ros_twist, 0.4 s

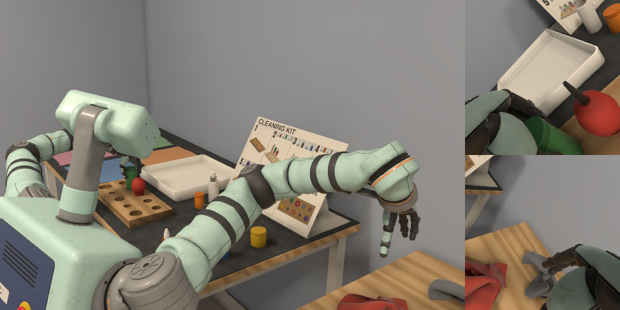R 527 -439 1033, 0 0 -100, 100 0 0, 81, tips 13 -10 103, 18 89 104, 3 90 105. L 606 560 879, 0 0 -100, -99 10 0, 31, tips 12 -16 104, 18 -59 105, 3 -61 105. Base. Camera -238 -751 1461, 68 66 -32, 70 -72 0

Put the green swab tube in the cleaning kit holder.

right_twist: {linear: {x: 0.000, y: 0.000, z: 0.000}, angular: {x: 0.00, y: 0.00, z: 0.00}}
right_gripper: {position: 0.081}
right_thumb: {thumb_x: 0.000, thumb_y: 0.000, thumb_z: 0.000}
right_index: {index_x: 0.000, index_y: 0.000, index_z: 0.000}
right_middle: {middle_x: 0.000, middle_y: 0.000, middle_z: 0.000}
left_twist: {linear: {x: 0.000, y: 0.001, z: -0.019}, angular: {x: 0.00, y: 0.00, z: 0.00}}
left_gripper: {position: 0.016}
left_thumb: {thumb_x: 0.000, thumb_y: 0.000, thumb_z: 0.000}
left_index: {index_x: 0.000, index_y: 0.000, index_z: 0.000}
left_middle: {middle_x: 0.000, middle_y: 0.000, middle_z: 0.000}
cmd_vel: {linear: {x: 0.000, y: 0.000}, angular: {z: 0.000}}
